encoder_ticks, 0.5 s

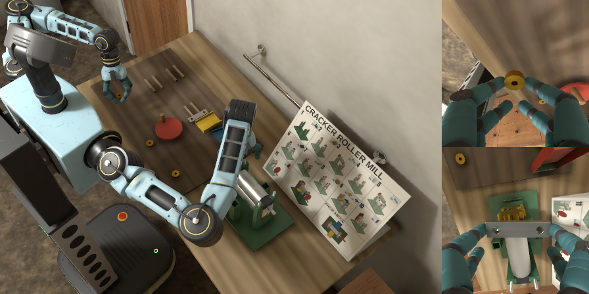R joints 121 90 -103 119 -81 104 -132, 369 -385 1034, 1 2 -100, 95 -30 0, 78, tips 19 -44 132, 19 51 130, -19 54 131, -19 -54 131. L joints 97 66 -103 132 -74 74 26, 311 149 932, -21 -27 -94, 79 -61 0, 22, tips 19 18 131, 19 -20 131, -19 -11 129, -19 12 129. Torso joints 675. Base. Camera -172 -849 2119, 40 40 -82, 70 -71 -1
3421,3068,871,3399,1128,3233,545,78,19,-44,132,19,51,130,-19,54,131,-19,-54,131,3157,2797,879,3555,1207,2894,2339,22,19,18,131,19,-20,131,-19,-11,129,-19,12,129,675,0,0,2048

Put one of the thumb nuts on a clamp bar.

3412,3102,877,3394,1106,3246,408,63,19,-39,132,19,44,131,-19,54,131,-19,-54,131,3157,2796,879,3555,1206,2895,2340,7,19,15,130,22,-13,129,-19,-12,130,-19,12,129,675,0,0,2048
